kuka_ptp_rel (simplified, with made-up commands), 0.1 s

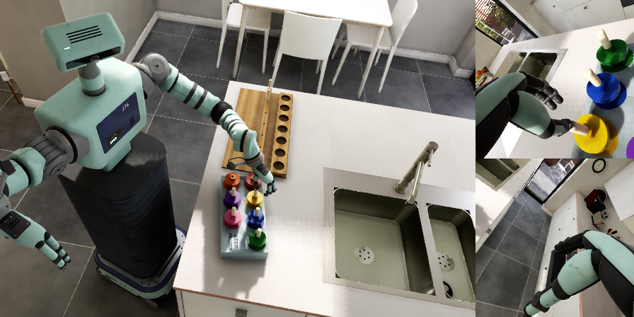R joints -18 106 70 92 148 -126 60, 310 -467 503, 1 0 -100, 100 0 1, 81, tips 13 -10 103, 18 89 104, 3 90 105. L joints 52 27 -30 94 64 -110 74, 555 108 153, 0 -1 -100, -99 10 0, 25, tips 13 -21 104, 20 -59 105, 5 -59 105. Torso joints 356. Base. Camera 728 -578 1160, -24 59 -77, 89 46 8

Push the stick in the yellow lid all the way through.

R: PTP_REL {A1 0.02, A2 -0.01, A3 0.06, A4 0.03, A5 0.05, A6 -0.09, A7 0.09}
L: PTP_REL {A1 -0.02, A2 0.02, A3 0.02, A4 0.07, A5 0.02, A6 -0.03, A7 0.04}
L: GRIP(28.5)
